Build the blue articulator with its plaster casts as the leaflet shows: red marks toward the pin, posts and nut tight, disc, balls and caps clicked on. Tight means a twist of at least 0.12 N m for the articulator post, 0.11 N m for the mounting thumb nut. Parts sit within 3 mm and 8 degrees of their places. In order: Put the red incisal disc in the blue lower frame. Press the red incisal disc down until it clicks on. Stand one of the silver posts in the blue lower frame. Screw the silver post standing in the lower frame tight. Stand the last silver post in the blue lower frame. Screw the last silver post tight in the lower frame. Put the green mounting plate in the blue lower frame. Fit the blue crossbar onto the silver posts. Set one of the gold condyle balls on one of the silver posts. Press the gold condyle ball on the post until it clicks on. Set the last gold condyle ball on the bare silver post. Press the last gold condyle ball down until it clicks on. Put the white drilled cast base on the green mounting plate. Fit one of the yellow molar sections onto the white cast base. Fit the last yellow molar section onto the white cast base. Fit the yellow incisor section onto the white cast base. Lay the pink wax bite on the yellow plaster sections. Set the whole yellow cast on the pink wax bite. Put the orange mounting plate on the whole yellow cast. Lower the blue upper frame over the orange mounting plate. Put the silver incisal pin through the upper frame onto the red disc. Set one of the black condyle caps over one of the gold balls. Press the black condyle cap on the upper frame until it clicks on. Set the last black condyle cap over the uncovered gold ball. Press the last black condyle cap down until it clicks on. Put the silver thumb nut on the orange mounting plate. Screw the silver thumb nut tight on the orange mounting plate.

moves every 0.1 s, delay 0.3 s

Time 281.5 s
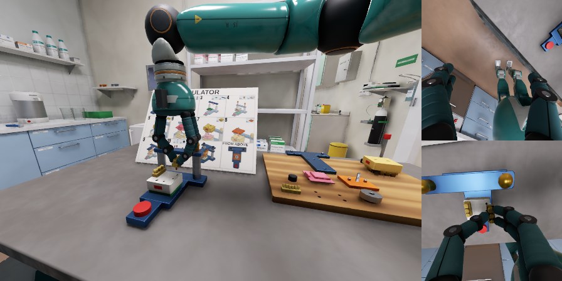C514 R482525322504600499596496472006t500487645i512510647m488511647e554466316 L419491269499600500591500541126t500575645i512426647m488426647e379446207 E476514

hold
R500500500
hold
hold
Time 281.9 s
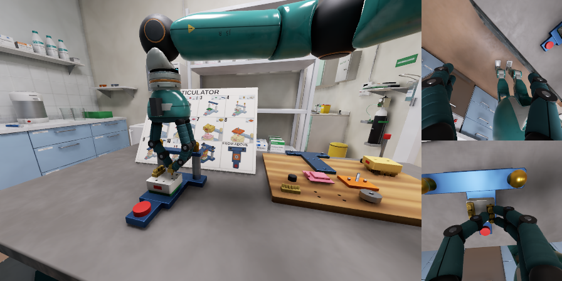C514 R480528323504600500596497472006t500487645i512510647m488511647e553467316 L419491269500600500591500541126t500575645i512426647m488426647e379446207 E476514

hold
R500502500500501499500
R500504501500503499500
R500505501500504499500
R500504500500503499500
R500503500
R500503500
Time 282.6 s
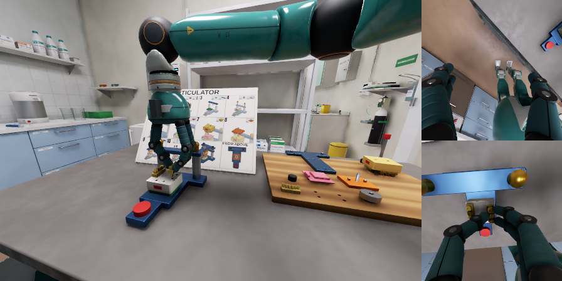C514 R480529323504600500595496470006t500487645i512510647m488511647e552468316 L419491269500600500591500541126t500575645i512426647m488426647e379446207 E476514

R500503500
R500504500
R500505500
R500504500
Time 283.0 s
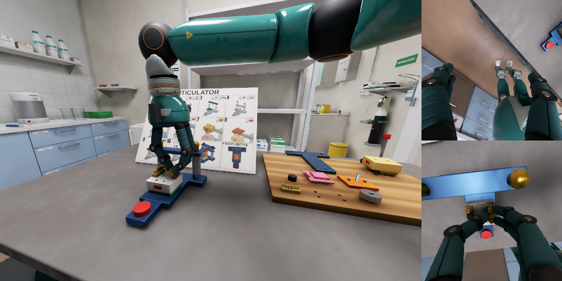C514 R480531323505600500595495468006t500487645i512510647m488511647e552469316 L419491269500600500591500541126t500575645i512426647m488426647e379446207 E476514

R500503500
hold
hold
R500501500500501500500t500504499i500496499m500497499
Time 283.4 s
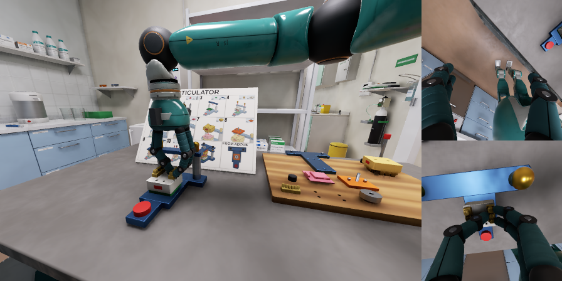C514 R480533323505600500595495468006t500487645i512510647m488511647e552470316 L419491269500600500591500541126t500575645i512426647m488426647e379446207 E476514

Rt500501500i500499500m500499500
Rt500499500i500501500m500501500
R500500500t500498500i500503500m500502500
R500499500t500496500i500504500m500504500
R500497500t500494500i500507500m500506500
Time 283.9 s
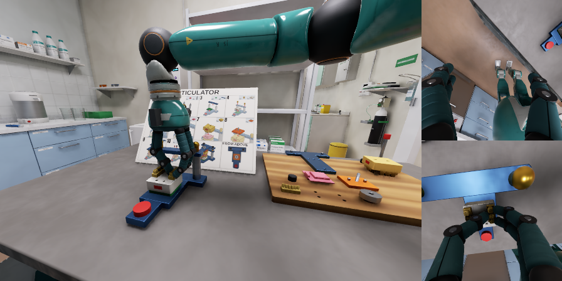C514 R480533323505600500594495467007t500487646i512510647m488511647e552470316 L419491269500600500591500541126t500575645i512426647m488426647e379446207 E476514

R501491500
R503484500t500498500
R511475499500501500500
R519470499500504500500
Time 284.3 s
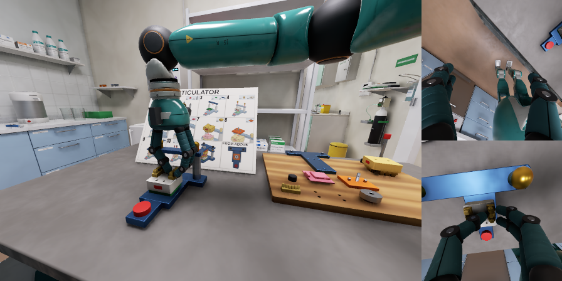C514 R480532323505600500594495467017t500482646i512516647m488516647e552469316 L419491269500600500591500541126t500575645i512426647m488426647e379446207 E476514

R524478499500513501500
R525491499500522501500
R530501499500526501500
R535505498501527501500
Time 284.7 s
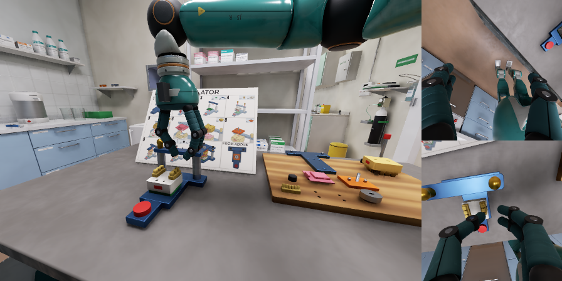C514 R486521323505600500592496462020t500481646i512518647m488518647e557464316 L419491269500600500591500541126t500575645i512426647m488426647e379446207 E476514

R538506498501527501500
R539507498500526501500
R540508498500526501500
R540508498500526501500
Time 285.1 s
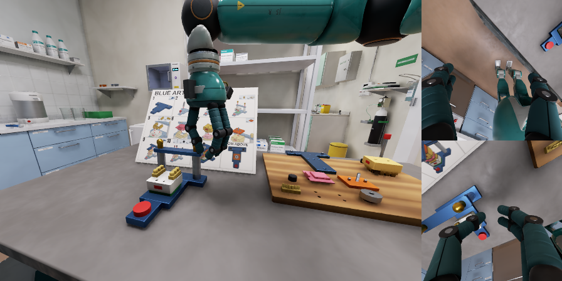C514 R500521322502600500571499429020t500481646i512518647m488518647e572463316 L419491269500600500591500541126t500575645i512426647m488426647e379446207 E476514

R539507498500526500500e537493485
R539507498500526500500
R539507498499526500500
R540508498499526499500
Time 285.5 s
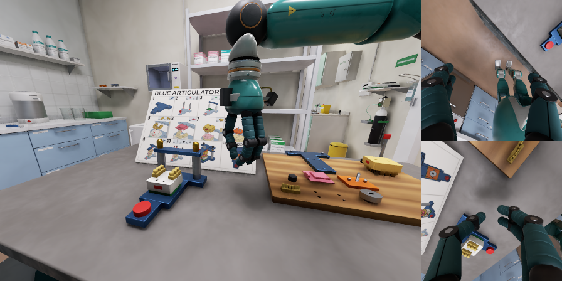C514 R518525321500600501537501407020t500481646i512518647m488518647e590462311 L419491269500600500591500541126t500575645i512426647m488426647e379446207 E476514

R539508498500526499500
R535508498500525499500
R526510499500518499500
R515512500500510500500
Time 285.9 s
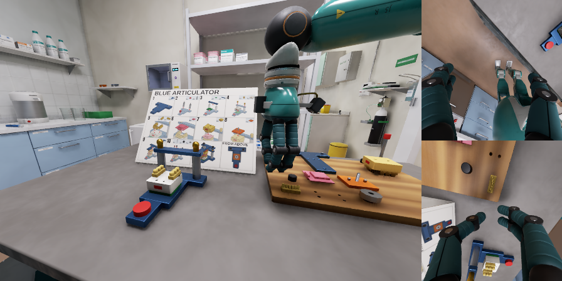C514 R536528321500600500497500400020t500481646i512518647m488518647e605459303 L419491269500600500591500541126t500575645i512426647m488426647e379446207 E476514

R507512500
R502509500
R501506500
R500503500500500500500
